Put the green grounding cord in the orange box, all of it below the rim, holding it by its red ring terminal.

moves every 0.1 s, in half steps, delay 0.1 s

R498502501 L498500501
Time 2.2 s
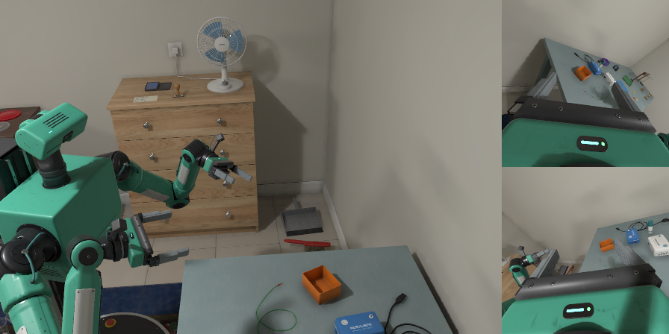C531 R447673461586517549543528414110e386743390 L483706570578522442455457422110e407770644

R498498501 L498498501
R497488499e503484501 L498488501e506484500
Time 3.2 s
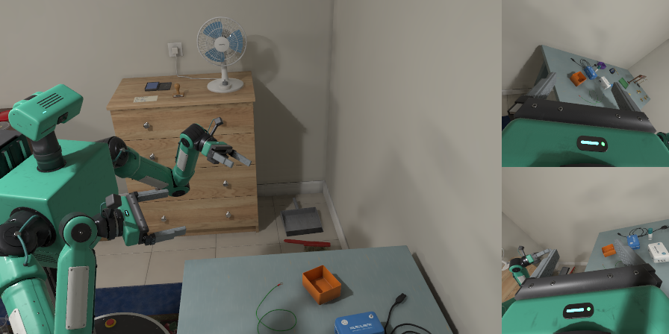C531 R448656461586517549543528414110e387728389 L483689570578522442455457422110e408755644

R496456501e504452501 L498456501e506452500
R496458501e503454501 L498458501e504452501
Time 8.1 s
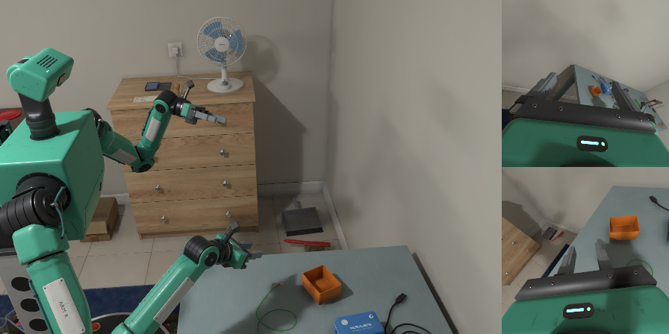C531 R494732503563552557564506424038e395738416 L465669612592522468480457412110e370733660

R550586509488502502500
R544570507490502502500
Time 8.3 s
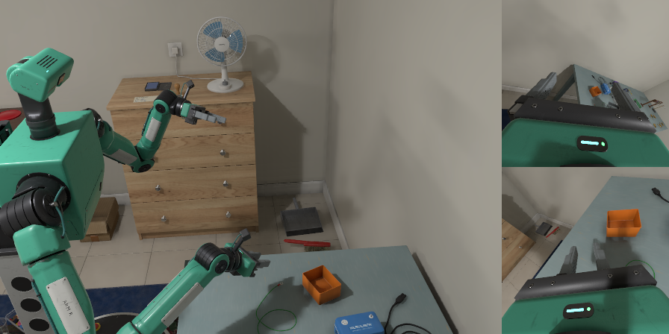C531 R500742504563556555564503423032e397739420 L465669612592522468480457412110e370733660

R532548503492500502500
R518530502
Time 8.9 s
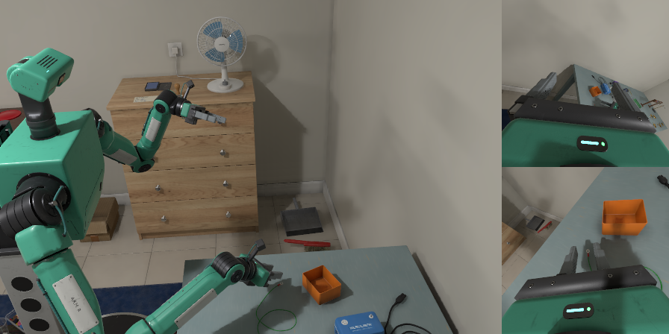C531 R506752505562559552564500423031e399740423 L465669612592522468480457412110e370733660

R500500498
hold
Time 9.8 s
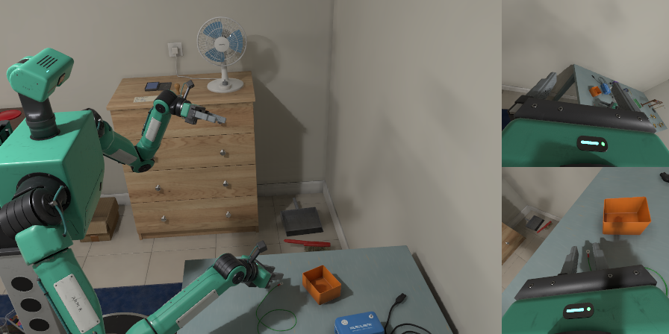C531 R508757506562559552564500423029e400741425 L465669612592522468480457412110e370733660

R508544508
R504536504
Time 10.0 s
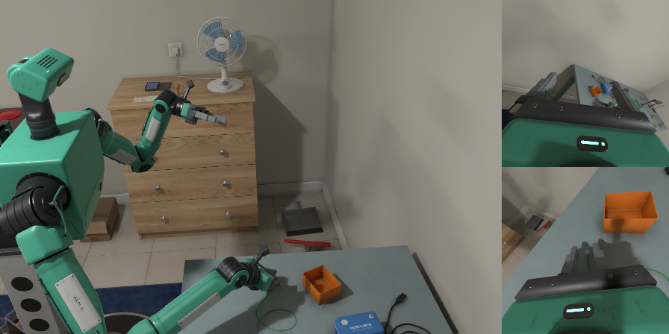C531 R509760507562559552564500423029e400741426 L465669612592522468480457412110e370733660

R500524500
R498516498
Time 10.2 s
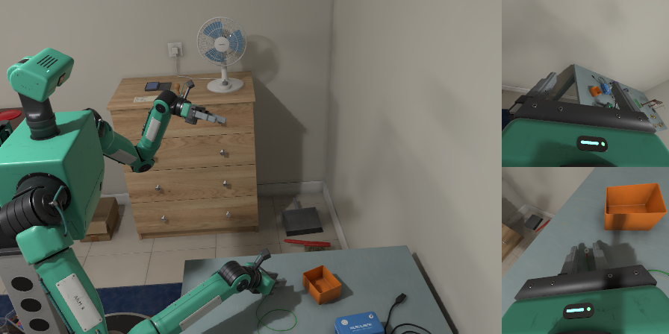C531 R509765508562559552564500423029e399742428 L465669612592522468480457412110e370733660

R498512498
hold
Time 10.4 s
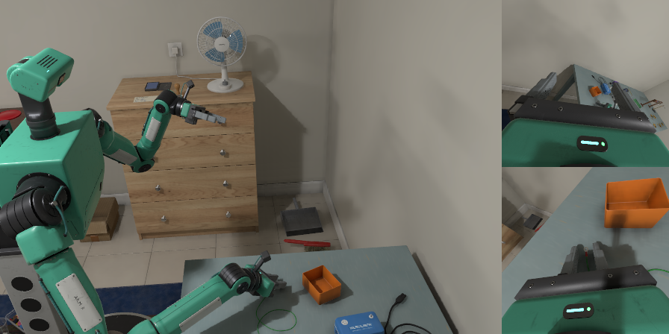C531 R509766508562559552564500423029e399743428 L465669612592522468480457412110e370733660

hold
R500500500500500500471
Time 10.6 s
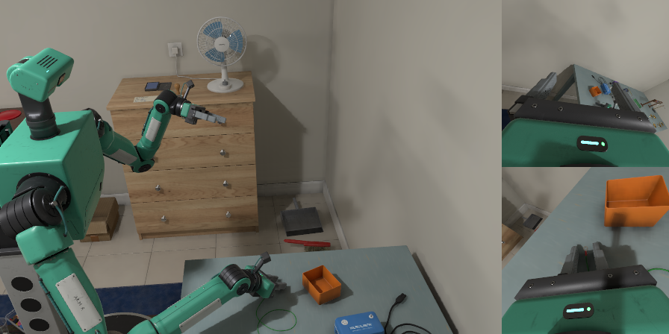C531 R509767508562559552564500423029e399743428 L465669612592522468480457412110e370733660

hold
hold
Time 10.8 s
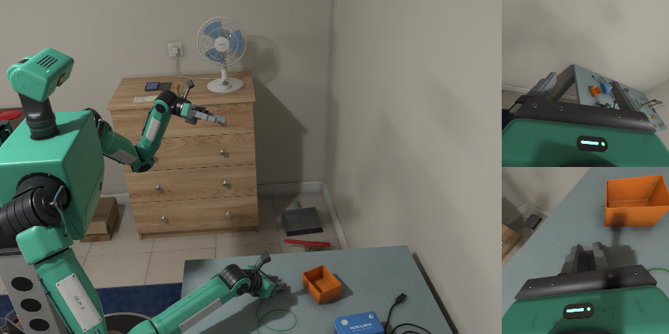C531 R509767508562559552564500423017e399743428 L465669612592522468480457412110e370733660

hold
hold
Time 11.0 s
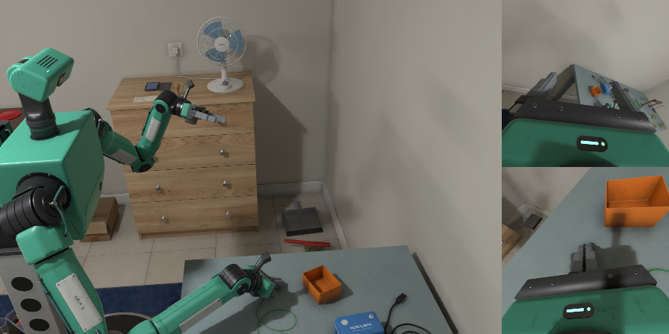C531 R509767508562559552564500423003e399743428 L465669612592522468480457412110e370733660

hold
R498486498
R498470498
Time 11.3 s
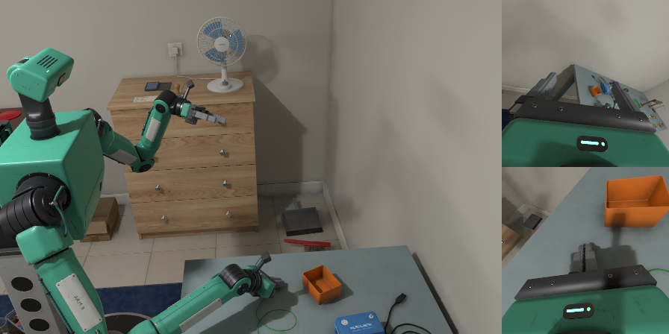C531 R509767508562559552564500423003e399742428 L465669612592522468480457412110e370733660

R498450494
R498436490500502498500
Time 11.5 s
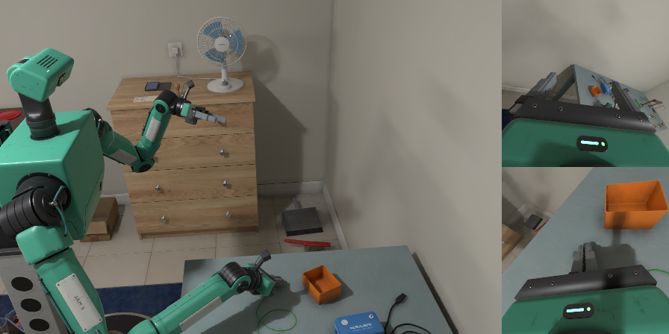C531 R509764508562559552564500423003e400742428 L465669612592522468480457412110e370733660

R500420484502504498500
R502408478502504498500
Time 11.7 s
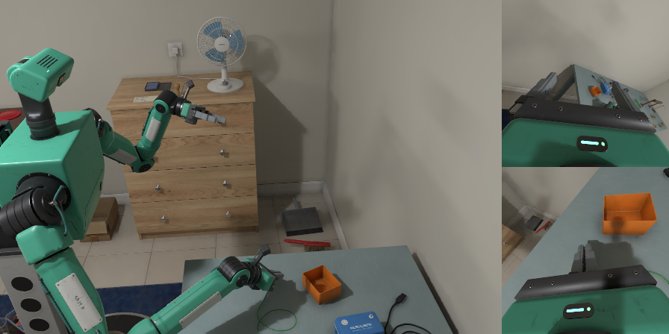C531 R509755506563559551563500422003e401740425 L465669612592522468480457412110e370733660

R503400470502504498500
R503400466502504498500
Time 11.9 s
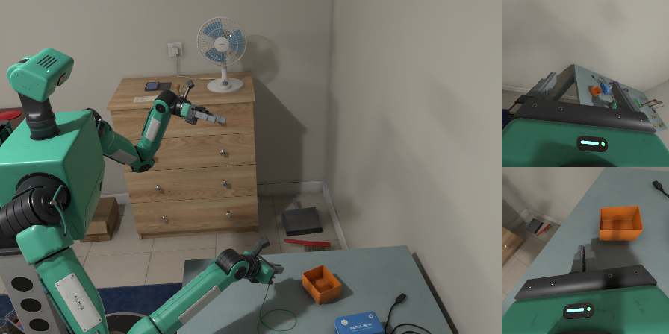C531 R510744504564558550562500421003e403737423 L465669612592522468479457412110e370733660

R503400464502504498500
R505400460502504496500
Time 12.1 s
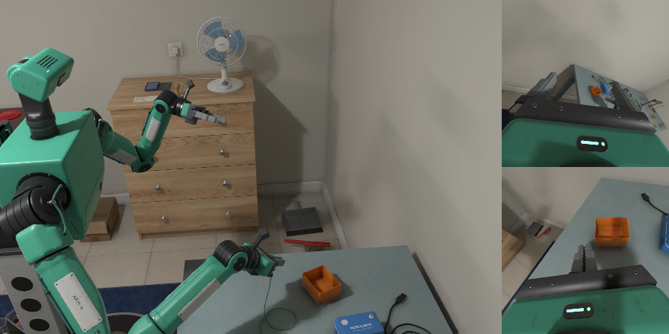C531 R511734500565557550561500420003e406734420 L465669612592522468479457412110e370733660

R505400458502504496500
R505400454502504498500
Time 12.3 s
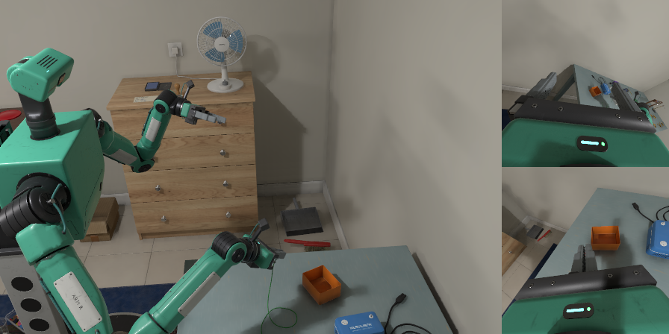C531 R511723496567556549559500419003e408730417 L465669612592522468479457412110e370733660

R505400452502504498500
R505400452502504498500
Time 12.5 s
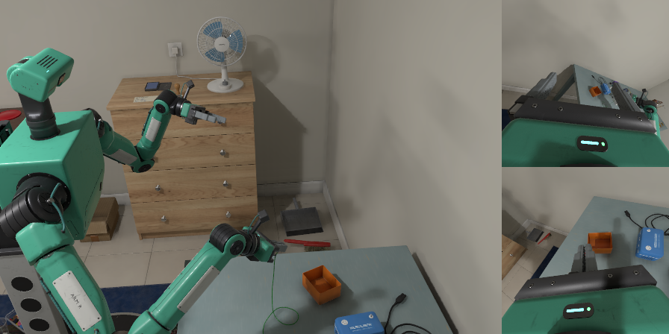C531 R512712491568555548558500419003e411725414 L465669612592522468479457412110e370733660

R507400450502504498500
R507400448502504496500
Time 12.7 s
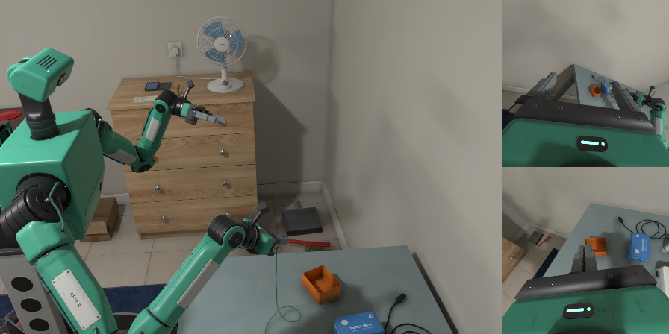C531 R513701486569554548557500418003e414720412 L465669612592522468480457412110e370733660

R507400448502504496500
R505400448502504498500
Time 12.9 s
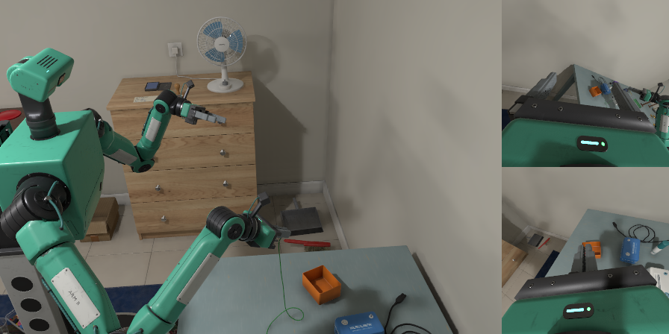C531 R514693482570553547556500417003e415718410 L465669612592522468480457412110e370733660

R505400450500504498500e532448491
R505400450500504496500e532448495
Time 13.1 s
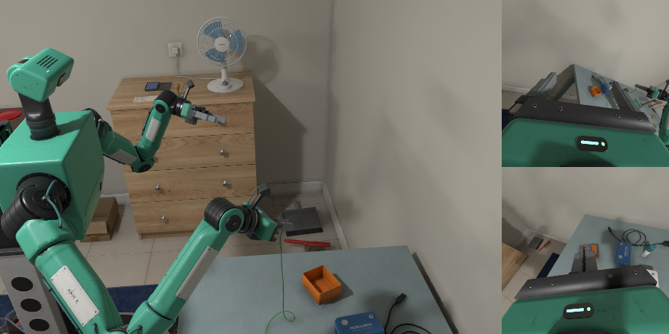C531 R515680475571553546554500416003e419709408 L465669612592522468480457412110e370733660

R505400452502504496500
R505400452502504498500
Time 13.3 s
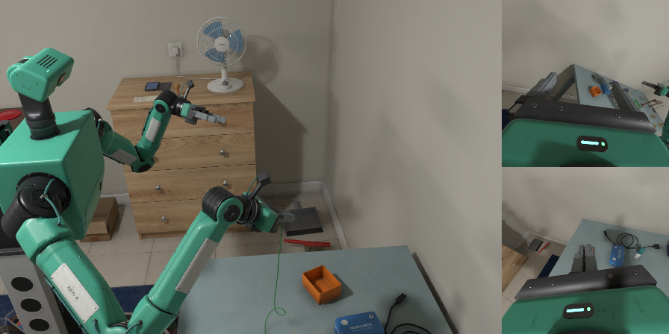C531 R516669469573552545553499415003e422704407 L465669612592522468480457412110e370733660

R505400454502506498500
R505402458502506496500
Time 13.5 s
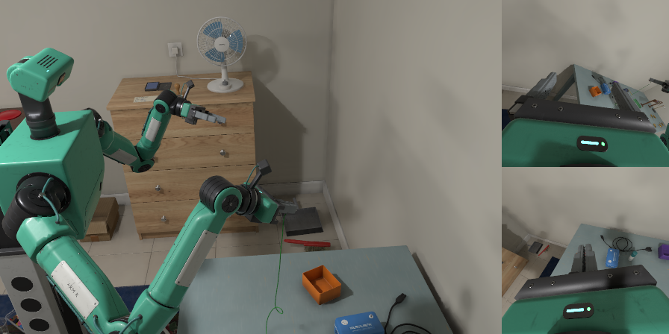C531 R517658464574551544552500414003e425697406 L465669612592522468480457412110e370733660

R503404462502504496500
R501406466502504496500e532440509
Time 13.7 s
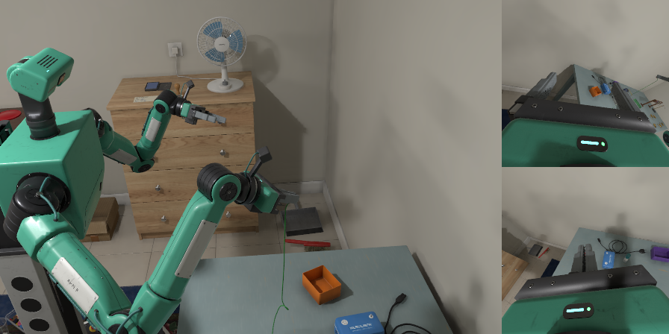C531 R518648460575550543550500413003e428691406 L465669612592522468480457412110e370733660

R499416472
R500430480502504498500
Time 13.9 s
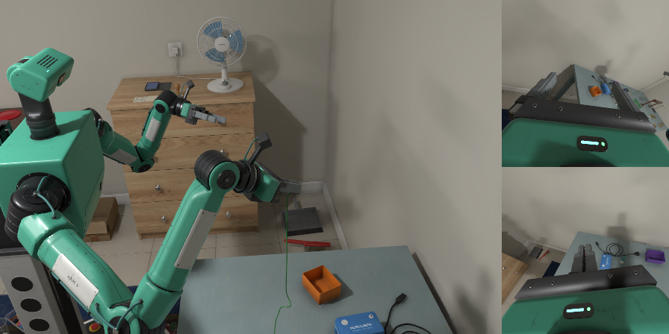C531 R519638456576548543549500413003e431685407 L465669612592522468480457412110e370733660

R500442484
R500450488500502498500
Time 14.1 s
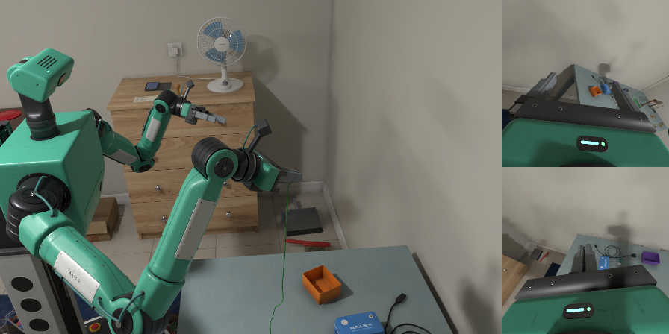C531 R519631454577548542548500412003e432681407 L465669612592522468480457412110e370733660

R500458492500502498500
R502464498
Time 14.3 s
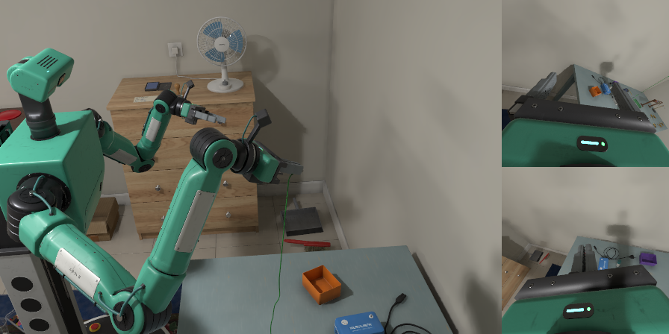C531 R519627453577548542548500412003e433679408 L465669612592522468480457412110e370733660

R506468508
R512472518500502498500
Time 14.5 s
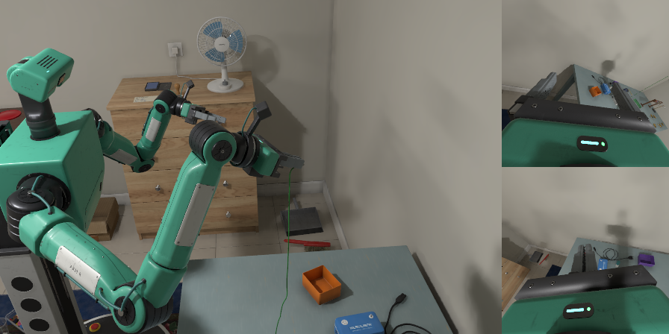C531 R520622453578547541547500412003e435674409 L465669612592522468480457412110e370733660

R519472528
R523472534
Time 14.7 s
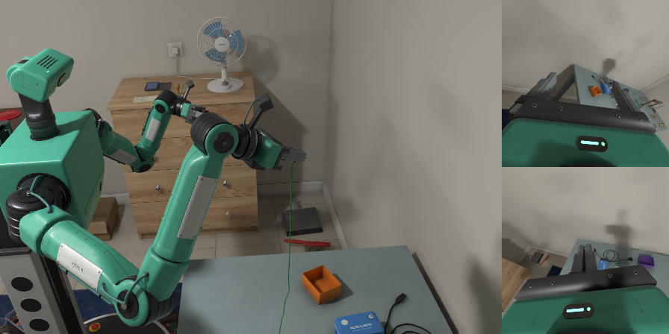C531 R522619455578547541546500411003e437672412 L465669612592522468480457412110e370733660

R527472541
R529472545
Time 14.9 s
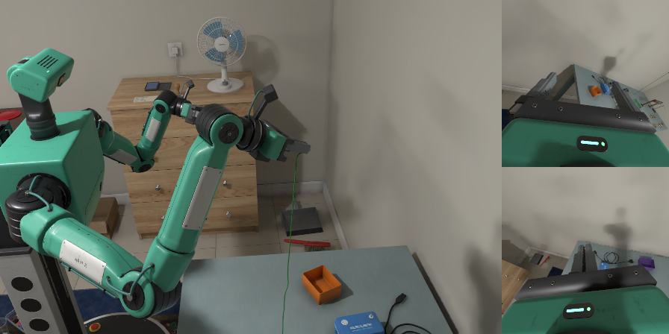C531 R524617458578547541546500411003e439670413 L465669612592522468480457412110e370733660

R529472545e531464549
R527472543
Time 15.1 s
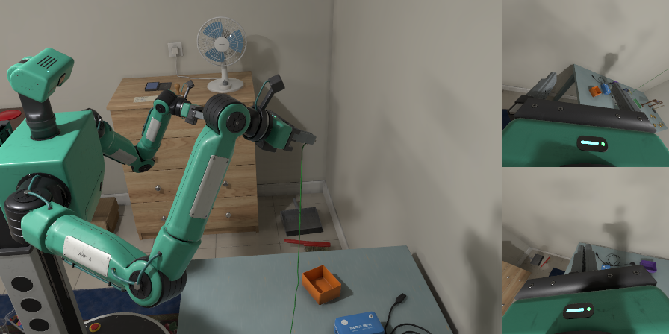C531 R529613464578547541546500411003e443665420 L465669612592522468480457412110e370733660

R523472540
R521472534
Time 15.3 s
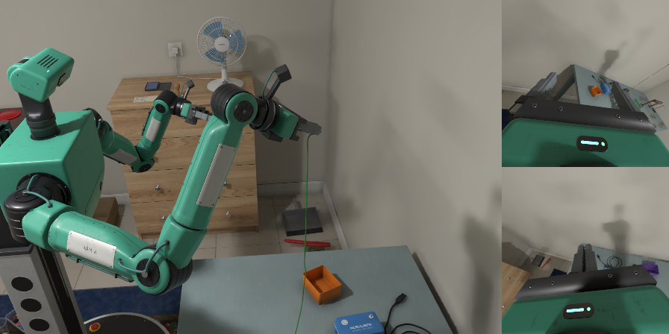C531 R532610469578547541546499411003e445661424 L465669612592522468480457412110e370733660

R519472532
R519472532
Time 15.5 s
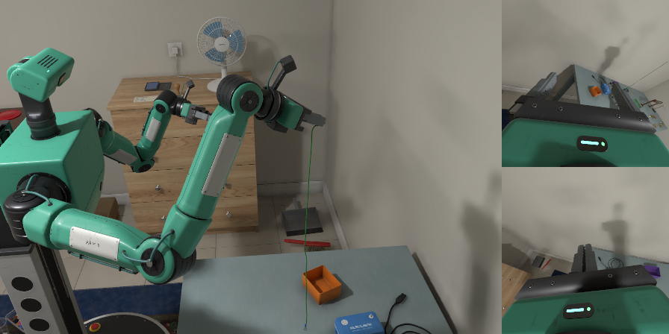C531 R534607472578547541546499411003e447658428 L465669612592522468480457412110e370733660

R519468532
R519462532
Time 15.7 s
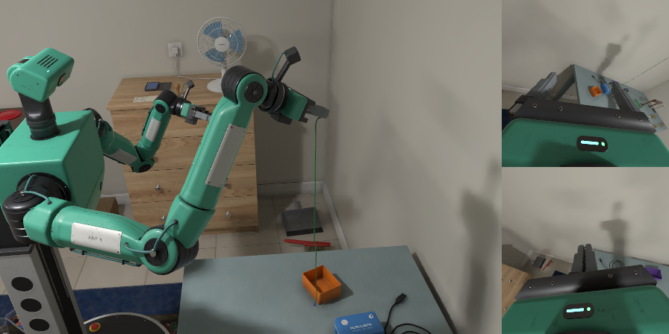C531 R537604476578547541546499411003e448654431 L465669612592522468480457412110e370733660

R519458534
R521458534
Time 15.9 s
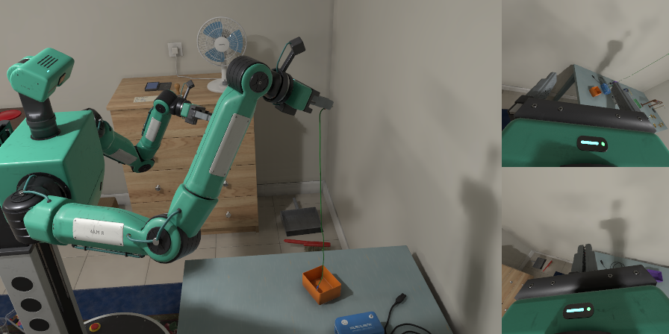C531 R539599480578547541546499411003e449648436 L465669612592522468480457412110e370733660

R525474539
R527492543
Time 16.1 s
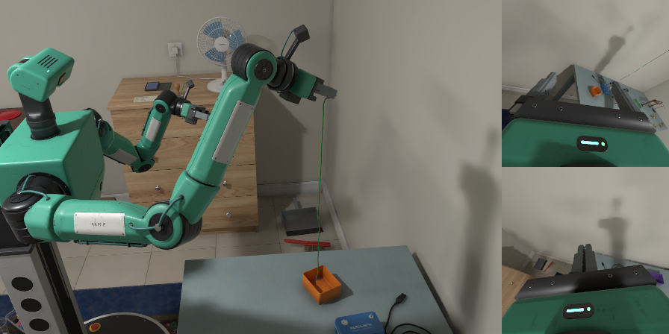C531 R541596482578547541546499411003e449646438 L465669612592522468480457412110e370733660

R529500543
R529502541502500500500
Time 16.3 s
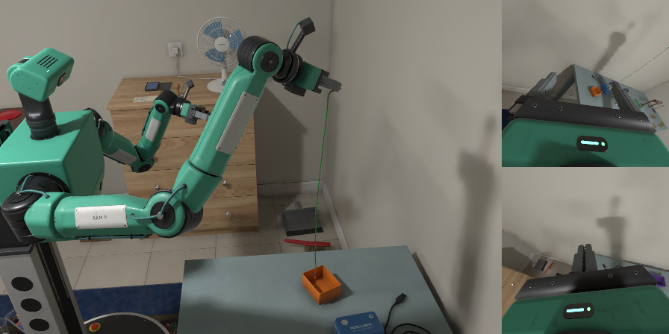C531 R545595489578547541546499411003e450642444 L465669612592522468480457412110e370733660

R525500539
R519500534
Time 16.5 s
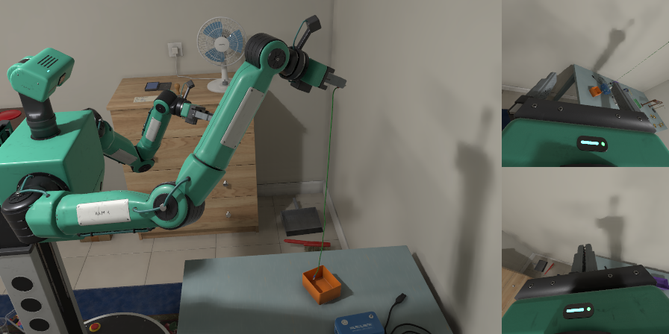C531 R549595493578547541546500411003e451640448 L465669612592522468480457412110e370733660

R515500526
R510500518
